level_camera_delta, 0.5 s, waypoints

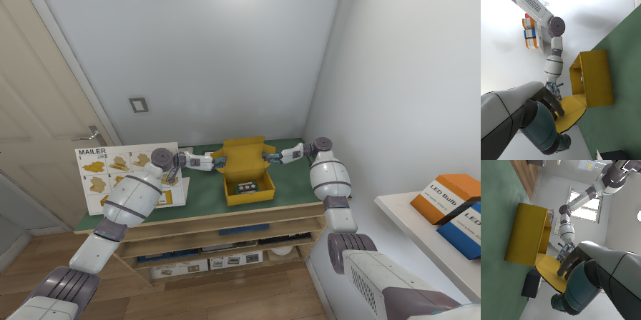R 148 499 677, -74 31 59, -66 -19 -73, 43, tips 21 26 153, 30 89 155, 6 90 154. L -115 498 627, 44 42 79, -90 17 41, 43, tips 21 -26 154, 30 -90 155, 6 -90 155. Base. Camera 1530, 0 62 78, 100 0 0

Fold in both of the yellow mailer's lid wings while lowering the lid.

R488501495501522494499t500500500i500500501 L513501497501477506500t500501500i500500500 B500500500
